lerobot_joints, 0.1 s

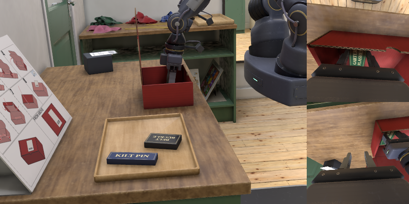R joints -14 15 -9 133 99 -19 -103, 425 -200 135, 50 0 -87, 1 100 0, 41. L joints -63 69 -43 97 35 32 9, 449 -50 20, 17 0 -98, 0 100 0, 53. Torso joints 489. Base. Camera 540 1277 407, -2 -95 -31, -100 4 -6
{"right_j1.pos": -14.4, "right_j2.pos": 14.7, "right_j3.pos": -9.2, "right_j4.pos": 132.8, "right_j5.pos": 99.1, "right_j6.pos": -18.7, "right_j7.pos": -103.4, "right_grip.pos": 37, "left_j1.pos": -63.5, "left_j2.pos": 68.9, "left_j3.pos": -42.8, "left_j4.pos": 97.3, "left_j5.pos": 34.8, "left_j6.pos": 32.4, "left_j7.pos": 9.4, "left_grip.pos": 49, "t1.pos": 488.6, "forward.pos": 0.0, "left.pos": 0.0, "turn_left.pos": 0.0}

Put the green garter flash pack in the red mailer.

{"right_j1.pos": -14.4, "right_j2.pos": 14.7, "right_j3.pos": -9.2, "right_j4.pos": 132.8, "right_j5.pos": 99.1, "right_j6.pos": -18.7, "right_j7.pos": -103.4, "right_grip.pos": 37, "left_j1.pos": -63.6, "left_j2.pos": 68.7, "left_j3.pos": -42.8, "left_j4.pos": 97.4, "left_j5.pos": 34.8, "left_j6.pos": 32.4, "left_j7.pos": 9.4, "left_grip.pos": 60, "t1.pos": 488.6, "forward.pos": 0.0, "left.pos": 0.1, "turn_left.pos": 0.0}
